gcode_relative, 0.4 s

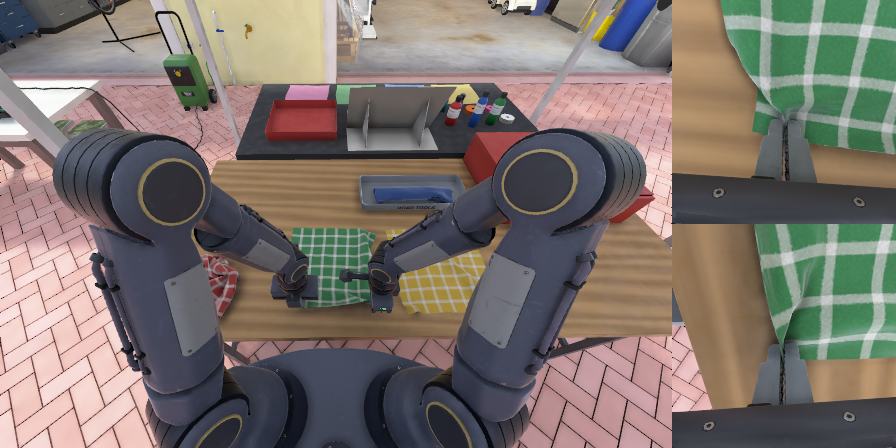R 304 -109 22, 0 0 -100, 100 -1 0, 2. L 305 99 21, 0 0 -100, -1 -100 0, 2. Base. Head 0 52. Camera 48 0 693, 62 0 -78, 0 -100 0

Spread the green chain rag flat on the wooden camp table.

T1 G91 G1 X-0.7 Y-10.7 Z-2.1 A0.0 B0.0 C0.2 S0.5
T2 G91 G1 X-1.9 Y1.2 Z-5.4 A0.0 B0.0 C0.3 S0.0
